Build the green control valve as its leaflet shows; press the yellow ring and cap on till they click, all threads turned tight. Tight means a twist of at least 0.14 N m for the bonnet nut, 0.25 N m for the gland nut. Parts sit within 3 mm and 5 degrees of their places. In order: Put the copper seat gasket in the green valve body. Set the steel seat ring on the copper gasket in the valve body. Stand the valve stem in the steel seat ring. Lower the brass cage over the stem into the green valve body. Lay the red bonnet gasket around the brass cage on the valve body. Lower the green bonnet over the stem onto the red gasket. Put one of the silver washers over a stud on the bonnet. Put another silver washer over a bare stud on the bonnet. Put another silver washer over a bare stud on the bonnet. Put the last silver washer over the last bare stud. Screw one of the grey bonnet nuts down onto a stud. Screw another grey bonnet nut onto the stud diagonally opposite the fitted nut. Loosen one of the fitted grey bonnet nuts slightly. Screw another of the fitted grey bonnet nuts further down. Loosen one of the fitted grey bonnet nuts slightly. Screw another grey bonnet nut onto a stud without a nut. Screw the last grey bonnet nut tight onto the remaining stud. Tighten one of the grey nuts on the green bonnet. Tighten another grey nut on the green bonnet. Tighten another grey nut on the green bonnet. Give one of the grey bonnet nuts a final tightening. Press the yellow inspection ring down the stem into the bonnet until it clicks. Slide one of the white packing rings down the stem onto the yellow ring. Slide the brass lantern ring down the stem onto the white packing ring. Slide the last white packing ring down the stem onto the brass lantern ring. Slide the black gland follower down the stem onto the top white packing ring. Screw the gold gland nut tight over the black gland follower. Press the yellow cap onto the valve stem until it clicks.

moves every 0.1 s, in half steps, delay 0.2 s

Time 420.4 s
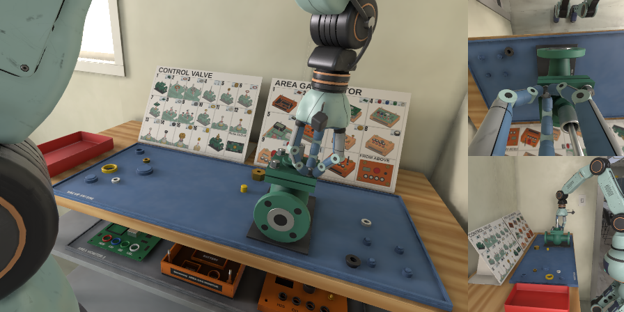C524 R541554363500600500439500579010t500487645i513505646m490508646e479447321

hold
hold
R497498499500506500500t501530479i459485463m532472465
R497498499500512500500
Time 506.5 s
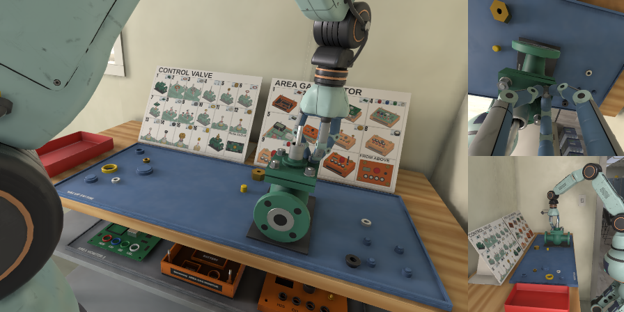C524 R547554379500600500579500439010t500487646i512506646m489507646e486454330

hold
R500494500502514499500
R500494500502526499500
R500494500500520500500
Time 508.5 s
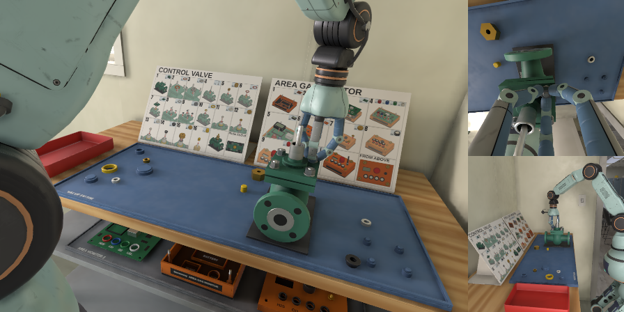C524 R547554379500600500556500417010t500487646i512506646m489507646e486454330

Rt500497500i502501500m498501500
Rt500496500i503503500m496502500
R500500500500502500500t500494499i505504500m493503499
hold
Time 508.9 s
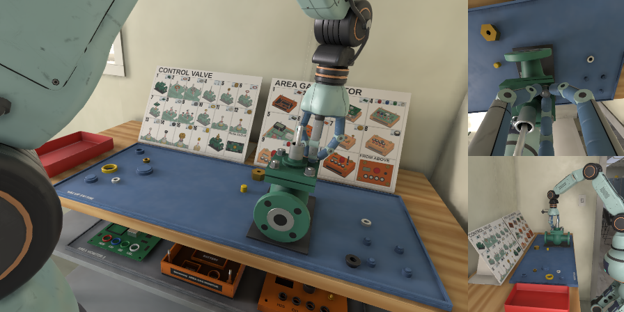C524 R547553379500600500556500417016t500483647i514507646m487509647e486454329

Rt500498500m496502500
Ri501501500m499500500
hold
hold
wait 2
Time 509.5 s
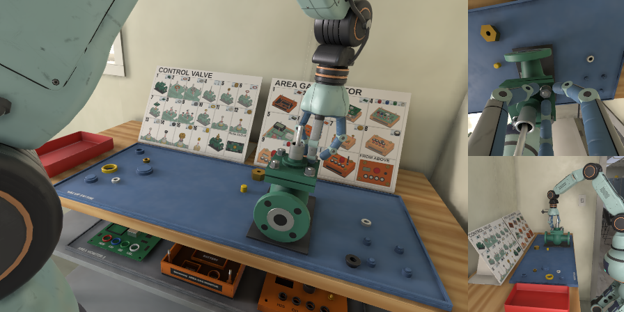C524 R547553379500600500555500416027t500479646i519510646m481511646e486454329

R500502500
hold
R500502500
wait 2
R500500500500472500500
R500500500500450500500t500505500i496498500m504498500
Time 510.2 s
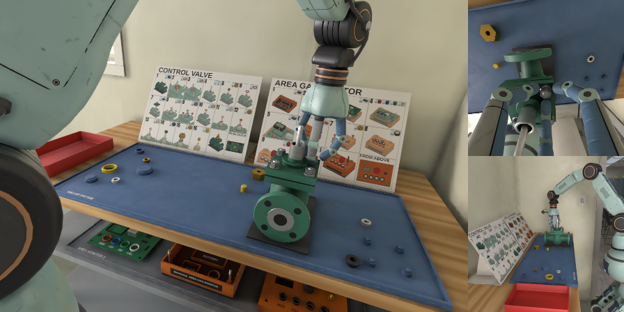C524 R547554379500600500555500416027t500479646i519510646m481511646e486454330

R500500500500462500500
Rt500505500i496498500m504498500
Rt500505500i496498500m504497500
Rt500505500i496498500m504497500
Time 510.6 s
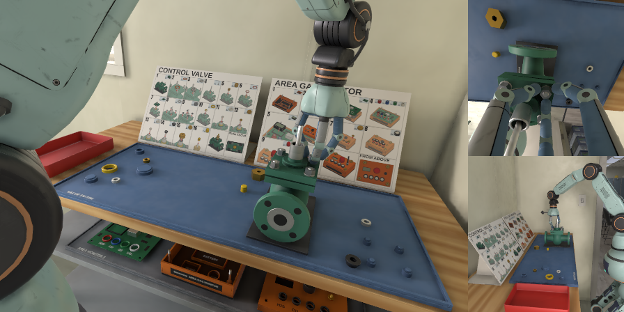C524 R547554379500600500573500432021t500482647i516509646m484510647e486454330

Rt500499500i496498500m504497500
Rt500502499i499499499m502499499
Rt500515492i484491490m517491489
Rt500528483i470483476m530483475
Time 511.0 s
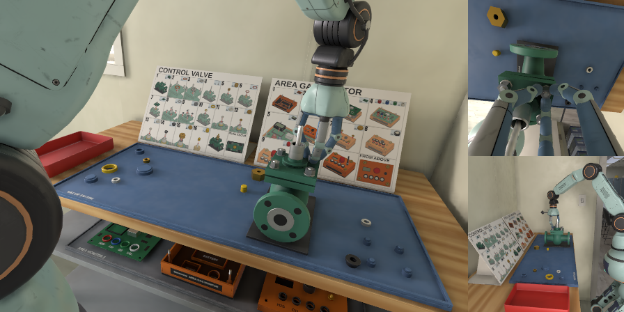C524 R547554379500600500574500433015t500484647i513507647m487507647e486454330

Rt500534476i463479465m537479465
hold
Rt500532477
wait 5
R502498499500502500500
hold
R502498499500504500500
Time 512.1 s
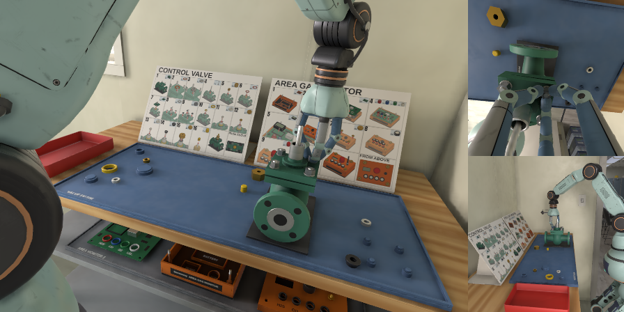C524 R547554379500600500574500433010t500487646i511507645m489507645e486454330

R502498499500506500500
R502498499500508500500
R502498499500508500500
R502498499500508500500m535478466
